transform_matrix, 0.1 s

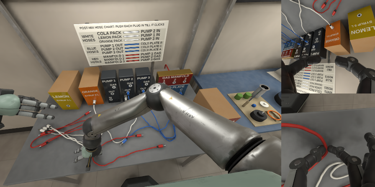R 337 243 23, 0 30 -95, -2 95 30, 1, tips 0 -13 146, 23 79 144, 0 6 146, -23 86 142. L 492 390 333, 55 -39 -74, 57 82 0, 25, tips 0 22 129, 23 -101 130, 0 -21 130, -23 -101 131. Base. Camera 132 -6 739, 66 -9 -74, -13 -99 0
right matrix: -1.000 -0.024 -0.002 0.337 -0.024 0.955 0.297 0.243 -0.005 0.297 -0.955 0.023; gripper: 0.001; thumb: 0.000 -0.013 0.146; index: 0.023 0.079 0.144; middle: 0.000 0.006 0.146; ring: -0.023 0.086 0.142
left matrix: -0.609 0.575 0.546 0.492 0.424 0.818 -0.388 0.390 -0.670 -0.005 -0.742 0.333; gripper: 0.025; thumb: 0.000 0.022 0.129; index: 0.023 -0.101 0.130; middle: 0.000 -0.021 0.130; ring: -0.023 -0.101 0.131
base: 0.000 0.000 0.000

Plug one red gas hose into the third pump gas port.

right matrix: -1.000 -0.022 -0.003 0.336 -0.022 0.954 0.297 0.243 -0.004 0.297 -0.955 0.022; gripper: 0.051; thumb: 0.000 -0.044 0.145; index: 0.023 0.098 0.133; middle: 0.000 0.043 0.147; ring: -0.023 0.098 0.132
left index: 0.023 -0.102 0.129; ring: -0.023 -0.104 0.128
